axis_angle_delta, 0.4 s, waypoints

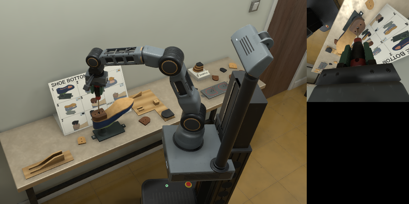R 509 -153 331, 1 -2 -100, 98 -22 1, 32. Base. Camera 423 999 1293, -12 -74 -67, -99 10 7

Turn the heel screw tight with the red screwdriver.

position: 0.4 -0.2 -0.4; rotation: 0.01 0.00 -1.00 55.6; gripper: 0.0
base: 0.0 0.0 0.0
